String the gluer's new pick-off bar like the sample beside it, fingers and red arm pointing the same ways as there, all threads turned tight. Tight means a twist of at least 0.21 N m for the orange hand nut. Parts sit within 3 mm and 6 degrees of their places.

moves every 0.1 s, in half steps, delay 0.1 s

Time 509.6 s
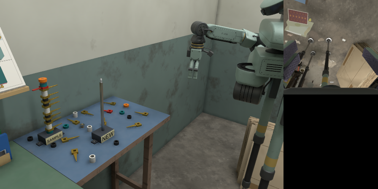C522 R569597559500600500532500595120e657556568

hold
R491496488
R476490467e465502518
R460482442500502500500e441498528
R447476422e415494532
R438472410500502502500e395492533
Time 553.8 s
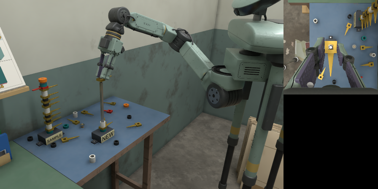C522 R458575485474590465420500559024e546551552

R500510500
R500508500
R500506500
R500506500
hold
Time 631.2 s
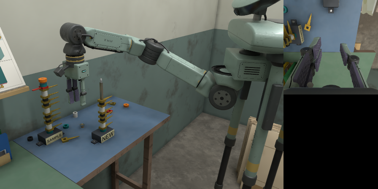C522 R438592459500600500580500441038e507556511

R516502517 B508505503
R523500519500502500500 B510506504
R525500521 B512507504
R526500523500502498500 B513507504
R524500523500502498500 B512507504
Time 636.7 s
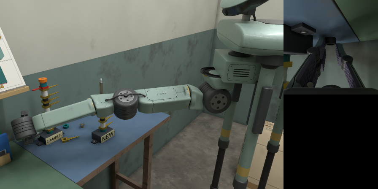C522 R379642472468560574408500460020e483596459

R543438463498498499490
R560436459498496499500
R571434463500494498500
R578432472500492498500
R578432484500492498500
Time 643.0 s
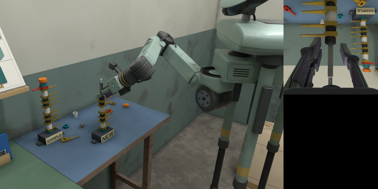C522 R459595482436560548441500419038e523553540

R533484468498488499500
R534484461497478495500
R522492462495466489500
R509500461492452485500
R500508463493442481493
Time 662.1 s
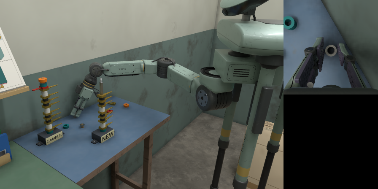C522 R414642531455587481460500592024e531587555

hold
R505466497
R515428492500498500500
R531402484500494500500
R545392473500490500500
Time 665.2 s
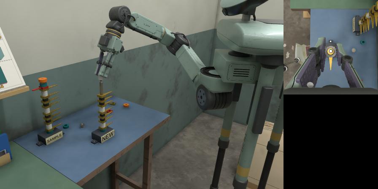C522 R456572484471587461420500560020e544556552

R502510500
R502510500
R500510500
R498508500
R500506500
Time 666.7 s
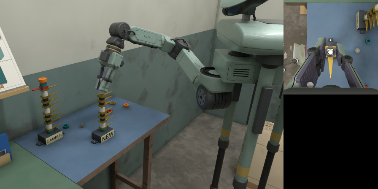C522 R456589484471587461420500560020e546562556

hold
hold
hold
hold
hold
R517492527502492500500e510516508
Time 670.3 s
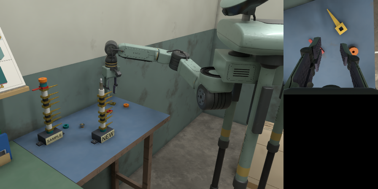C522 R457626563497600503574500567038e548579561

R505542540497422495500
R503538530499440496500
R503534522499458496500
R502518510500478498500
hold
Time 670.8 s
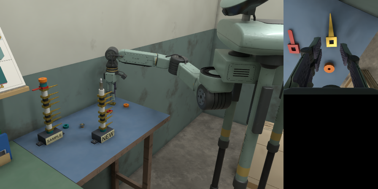C522 R458636572500600499526501596038e547585562

hold
hold
R498520500502498500500
R498538500
R500538500500498500500
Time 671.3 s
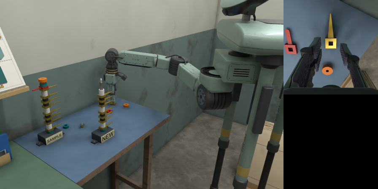C522 R458639572500600500524500597038e547586562

R502526500
R500514500
R500508500500500500477
R500506500
R500504500
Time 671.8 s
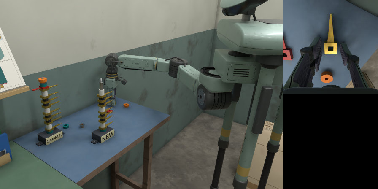C522 R458644572500600500524500597037e548589562

hold
hold
hold
hold
R501468494500504500500
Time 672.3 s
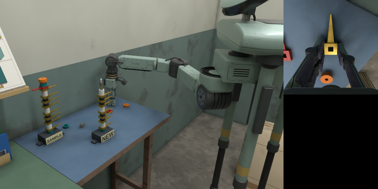C522 R458644572500600500524500597025e548589562

R500432484500512500500
R500408465500526500500
R502402448500540500500
R503406436500548500500
R504410427498554500500e499430486
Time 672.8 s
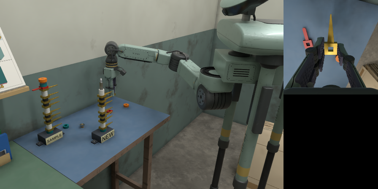C522 R458624563500600501546499589025e548580561

R502414419498556499500e497424480
R503416417498556499500
R503422417498554500500
R505424415500554500500
R505426408500554498500e482454475
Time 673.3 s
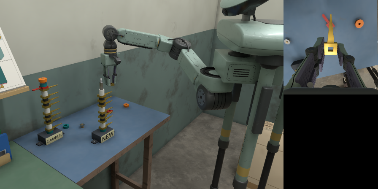C522 R460601541500600500584500554025e547562556

R503430407498554500500
R502432405498556500500
R501436407498556500500
R498440404498558500500e464470467
R496446404500558498500e455484467
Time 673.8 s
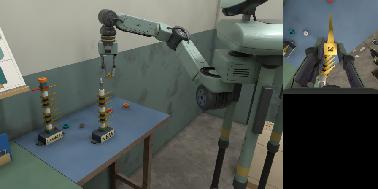C522 R460582514499600501600501504025e542548547

R492450403500560498500e450480460
R490454406500562500500e451480458
R488468414500558500500e452492462
R488484431498548500500e460496468
R489502453498532500500e477498481
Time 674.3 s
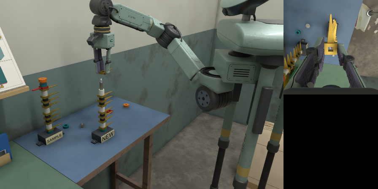C522 R458571489500600500587500451025e528543537

R494514475500518500500e485510495
R497512488500508500500e488514503
R500506498
hold
hold
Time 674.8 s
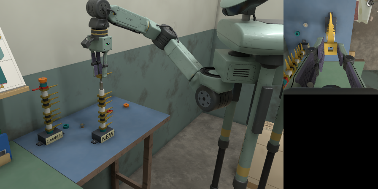C522 R457573484500600500580500441025e524544535

R500500500
R500504500
R500506500
R500508500
R500510500
R500512500
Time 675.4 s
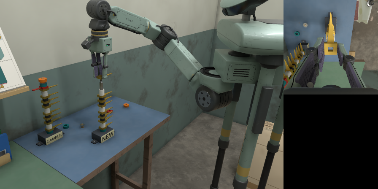C522 R457574484500600500581500441025e524545535

R500512500
R500510500
hold
hold
R500500500
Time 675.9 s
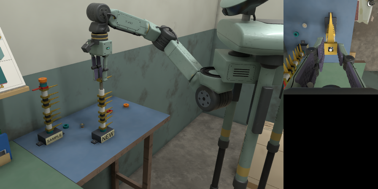C522 R457577484500600500580500441025e524546536

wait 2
R500504500
R500510500
R500510500
R500506500
R500506500
R500506500
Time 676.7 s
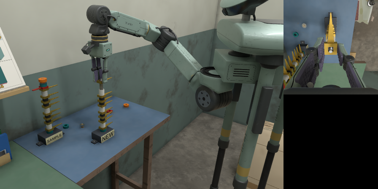C522 R457579484500600500580500441025e524547536

R500504500
hold
hold
R500518500
R500534500
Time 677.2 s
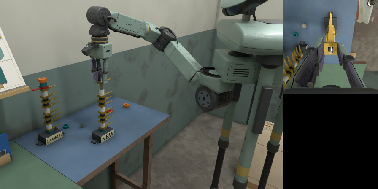C522 R457579484500600500580500441025e524547537

R500532500
R500518500500500502513
hold
R500502500
hold
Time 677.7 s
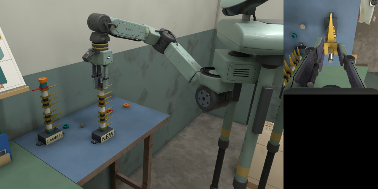C522 R457586484500600501580501441030e524550539

hold
hold
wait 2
R513478522500502500500
R527460545498506500500
R532460565498514500500
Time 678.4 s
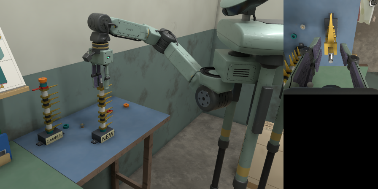C522 R458584486500600501580501440038e526549539

R526476574500522500500
R517500580501534498500
R508520586500546498500
R501540592500554500500
R497554593500560500500
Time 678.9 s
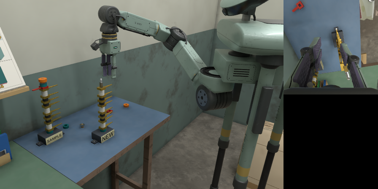C522 R464580506500600500562500421038e539549547

R491568586500562500500
R489578575502560500500
R484592565502558500500
R482598554500550500500
R482604554500546500500
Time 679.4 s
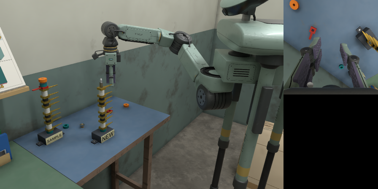C522 R461600528500600500509500400038e546555553

R482602556502540501500
R484600555502532501500
R488596552500526502500
R490576535500518502500
R495556522500510502500
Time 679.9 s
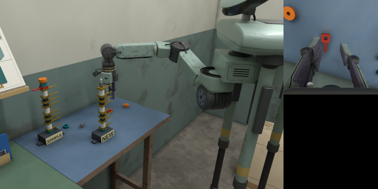C522 R457628543500600500474500404038e546567558

R498532509
hold
hold
hold
R500520500
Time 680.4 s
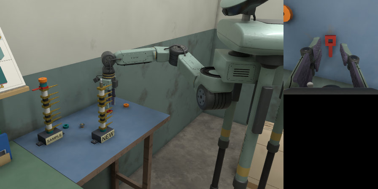C522 R456636546500600500469500405038e546571559

R500538502500498500500
R500538500
R500526500
R500516500
R500508500500500500477
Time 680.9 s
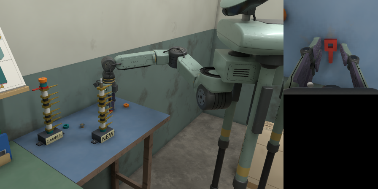C522 R456643546500600500470500405038e545574559

R500504500
R500502500
R500502500
hold
hold
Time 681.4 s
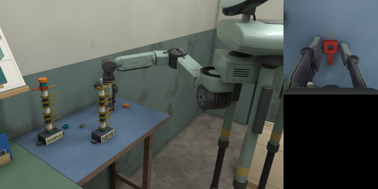C522 R456645546500600500470500405035e545575559

hold
hold
hold
R501464494500496500500
R501424485500490500500
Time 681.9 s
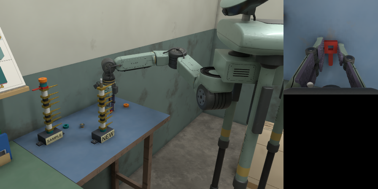C522 R456645546500600500470500405025e545575559

R501400469500478500500
R503392452500464500500
R504392439501456498500
R503392434500452498500
R502398432500450498500
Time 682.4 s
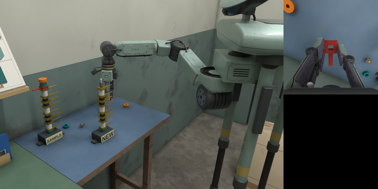C522 R457619536500600501496501400025e545562556

R500400430500448500500
R500400428500448500500
R499402426498448499500
R498404420500446498500
R497410417500446500500
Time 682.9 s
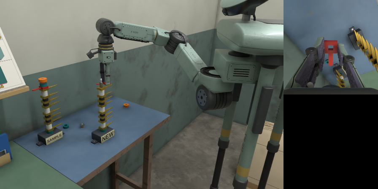C522 R457590517500600500544500410025e539552548

R497418406500450500500
R496434404500458500500
R497458408500470500500
R499478418500480500500
R499504445500488500500
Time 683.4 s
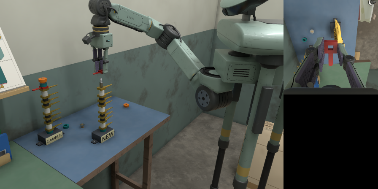C522 R456571491500600500577500436025e527544536

R499520471
R500518490
R499506496498500500500
hold
hold
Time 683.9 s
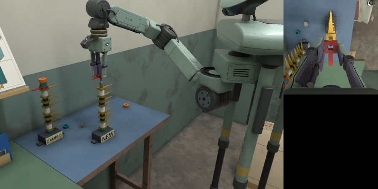C522 R456573483500600500581500441025e524544534

hold
R500504500
R500508500
R500510500
R500510500
R500510500
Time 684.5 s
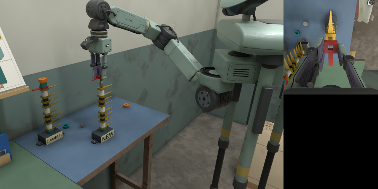C522 R456574483500600500581500441025e524544535

R500512500
R500512500
R500512500
R500510500
R500508500
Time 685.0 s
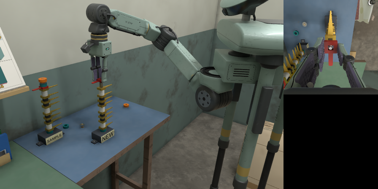C522 R456577483500600500581500441025e524546536

R500506500
R500506502
R500506502
R500504500
hold
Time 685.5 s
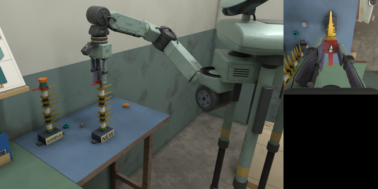C522 R456579483500600500580500441025e524547536

hold
R500512500
R500522500
R500520500
R500512500500500500513
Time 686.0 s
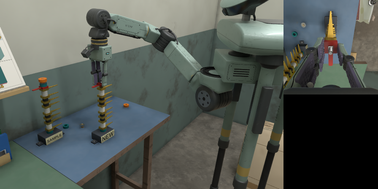C522 R456582483500600500581500441025e524548537

hold
hold
R500500500
hold
hold
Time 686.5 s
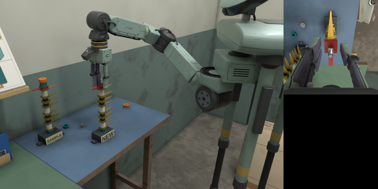C522 R456584483500600500581500441038e524548538

R491468490500498500500
R483438481502494500500
R481426482503486497500
R484436492503478497500
R490456509505468497500
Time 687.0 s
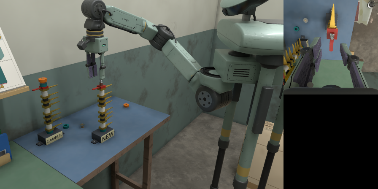C522 R453571480501600501585500447038e520544531

R497484530507458496500
R504514551512444497500
R510538570514430499500
R507550574516424498500
R501554576516420500500
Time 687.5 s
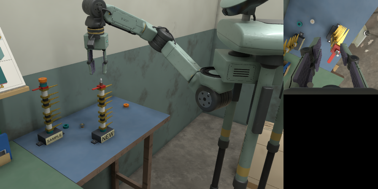C522 R453573493500599512600501496038e520547533

R490556572515418503500
R479556567514418505500e534542548
R464558556512420506500e537524536
R450562549510420506500e526532531
R433562536508422506500e504550524
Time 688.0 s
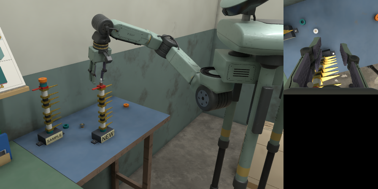C522 R447589511483597519574500567038e528557546

R420564525504424509500
R414572508505428511500
R414580493505434513500
R418586476504444516500
R422590465502450518500
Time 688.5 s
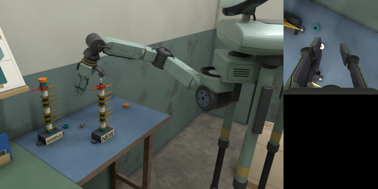C522 R425609514466594506516500599038e525573550

R430590455500460518500
R439590451498470519500
R458578461497480515500
R476560477498488509500
R489532490
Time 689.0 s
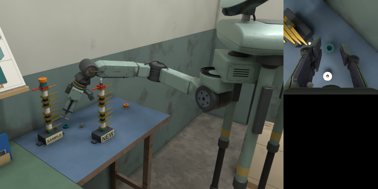C522 R410632504453588494486500599038e519591548

hold
R500500498
hold
R500502500
R502520500
R502538501
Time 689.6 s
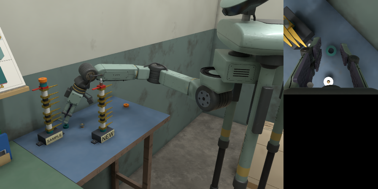C522 R409634503452588493485500599038e518593548

R502536501
R502526500e504524501
R500514500e502518500
R500510500500500500479e500504500
R500506502e502502501
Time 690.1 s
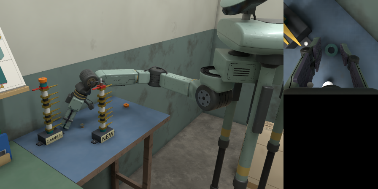C522 R409642503452587493485500599038e519598548

R500502502e500504500
hold
hold
hold
R504466501
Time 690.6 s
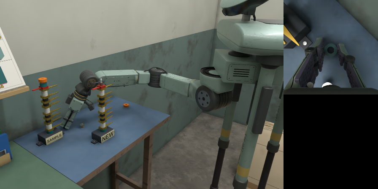C522 R409643503452587493485500599027e519599548

R514430505500504500500
R527400510500508500500
R538392514500512500500
R547390516500516500500
R553390514500518498500
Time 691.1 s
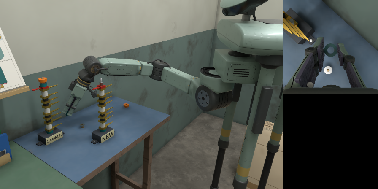C522 R415623505451587496491500600026e523588550

R557386507500522498500
R557388499500524498500e520438499
R559392490500528500500e517432492
R561396482500534500500e515424484
R562402467500538500500
